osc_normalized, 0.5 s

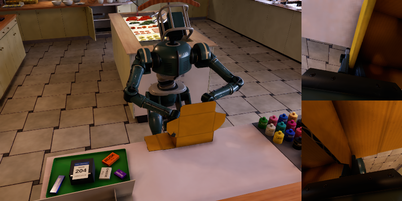R 392 -126 786, -45 1 -89, -3 -100 0, 2. L 393 111 803, -7 1 -100, 0 -100 -1, 16. Base. Camera 1646 -544 1790, -84 20 -50, 24 97 -2

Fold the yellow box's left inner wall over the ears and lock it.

[0.000, 0.000, 0.000, 0.000, 0.000, 0.000, 1.00, 0.003, 0.018, 0.011, -0.023, 0.040, 0.008, 1.00, 0.000, 0.000, 0.000]
